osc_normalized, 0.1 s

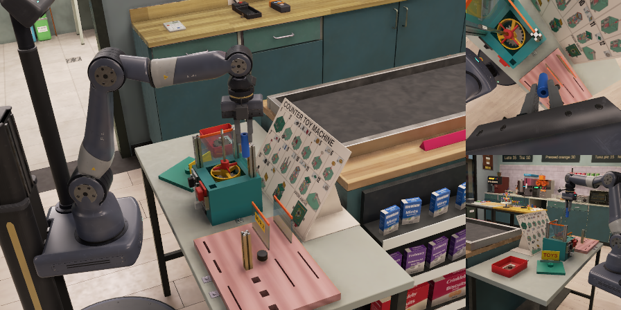R 515 -65 1095, 1 0 -100, 99 -15 1, 19. Base. Camera 376 -1390 1805, 7 87 -50, 99 -12 -7

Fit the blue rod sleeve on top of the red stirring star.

[-0.047, 0.120, 0.064, 0.000, 0.000, 0.000, 1.00, 0.000, 0.000, 0.000]
